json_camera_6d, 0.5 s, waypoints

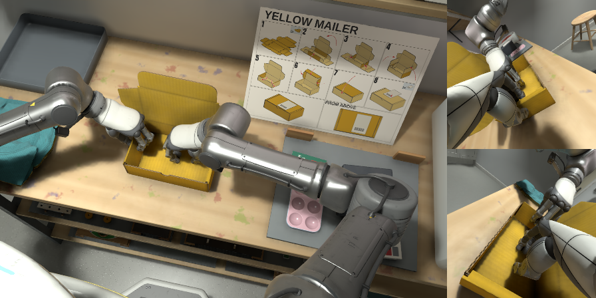R -99 25 1043, -2 43 90, -97 -23 9, 26, tips 15 29 134, 26 71 135, 7 72 135, -11 43 71. L -229 -14 1027, 6 44 90, -98 -13 13, 9, tips 17 -40 132, 25 -65 134, 7 -65 134, -11 -46 60. Base. Camera 969, 2 -44 -90
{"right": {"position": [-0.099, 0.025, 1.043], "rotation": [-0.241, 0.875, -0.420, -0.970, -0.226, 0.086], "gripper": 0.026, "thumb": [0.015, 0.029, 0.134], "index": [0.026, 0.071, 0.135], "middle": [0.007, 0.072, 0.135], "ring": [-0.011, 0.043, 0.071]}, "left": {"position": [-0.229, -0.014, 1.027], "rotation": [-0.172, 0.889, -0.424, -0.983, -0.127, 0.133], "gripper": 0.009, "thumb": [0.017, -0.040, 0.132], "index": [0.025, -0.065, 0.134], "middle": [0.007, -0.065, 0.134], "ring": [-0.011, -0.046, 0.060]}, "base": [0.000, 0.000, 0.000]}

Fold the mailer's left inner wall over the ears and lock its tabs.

{"right": {"position": [-0.099, 0.032, 1.053], "rotation": [-0.240, 0.872, -0.427, -0.971, -0.224, 0.087], "gripper": 0.029, "thumb": [0.015, 0.028, 0.135], "index": [0.026, 0.075, 0.137], "middle": [0.007, 0.072, 0.135], "ring": [-0.011, 0.044, 0.072]}, "left": {"position": [-0.229, -0.005, 1.043], "rotation": [-0.135, 0.891, -0.434, -0.984, -0.067, 0.168], "gripper": 0.001, "thumb": [0.017, -0.050, 0.130], "index": [0.025, -0.060, 0.133], "middle": [0.007, -0.060, 0.132], "ring": [-0.011, -0.046, 0.060]}, "base": [0.000, 0.000, 0.000]}
